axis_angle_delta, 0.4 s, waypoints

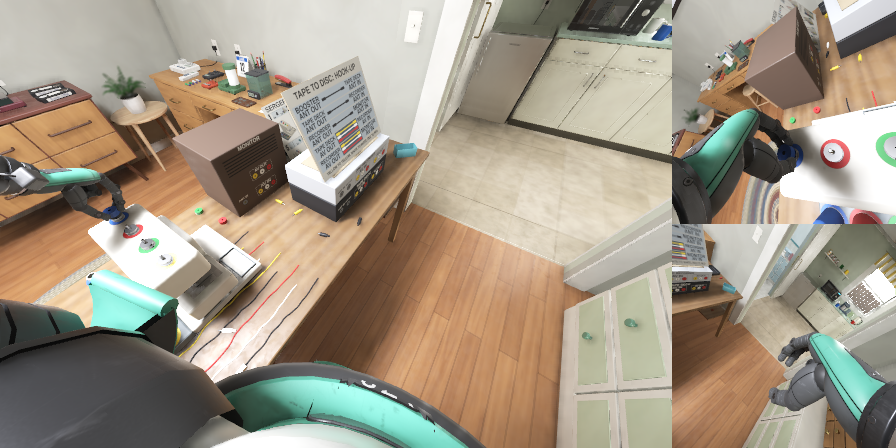R 314 -399 544, 14 0 -99, 99 0 14, 44, tips 16 17 125, 24 76 125, 6 76 125, -10 40 66, -21 39 59. L 250 653 267, -2 2 -100, -98 -17 2, 19, tips 15 -28 124, 24 -59 125, 6 -64 125, -10 -43 56, -22 -42 51. Base. Head 20 48. Camera 93 26 643, 59 23 -77, 34 -94 -2

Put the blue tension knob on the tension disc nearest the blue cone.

right position: 0.0 0.1 0.0; rotation: -0.84 0.54 -0.08 0.1; gripper: 4.4; thumb: 0.0 0.0 0.0; index: 0.0 0.0 0.0; middle: 0.0 0.0 0.0; ring: 0.0 0.0 -0.1; little: 0.0 0.0 0.0
left position: -0.3 0.0 -0.1; rotation: -0.02 0.00 -1.00 46.8; gripper: 0.4; thumb: 0.0 -1.6 -0.4; index: -0.1 0.4 -0.1; middle: 0.0 1.0 -0.4; ring: 0.0 0.0 0.0; little: 0.0 0.0 0.0
base: 0.0 0.0 0.0
